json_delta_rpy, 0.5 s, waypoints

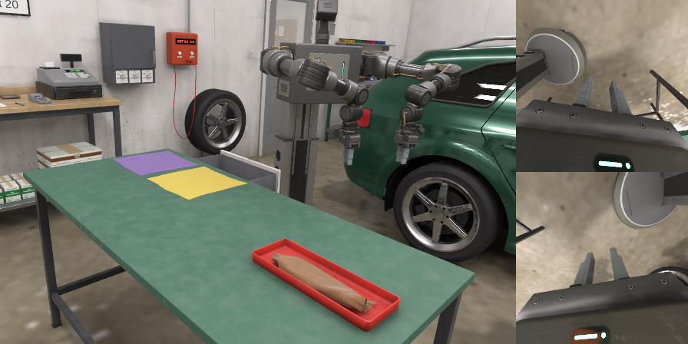R 405 -25 917, 0 5 -100, -99 15 0, 29. L 444 230 916, 0 -5 -100, 99 -15 0, 29. Base. Camera 1791 -1008 1389, -88 36 -31, 37 93 5

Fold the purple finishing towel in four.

{"right": {"position": {"x": 0.1, "y": -1.3, "z": 0.2}, "rotation": {"roll": 0.1, "pitch": 0.0, "yaw": 0.0}}, "left": {"position": {"x": 0.3, "y": -1.0, "z": 0.5}, "rotation": {"roll": 0.1, "pitch": 0.0, "yaw": -0.5}}, "base": {"forward": -82.3, "left": -9.9, "turn_left": 14.2}}
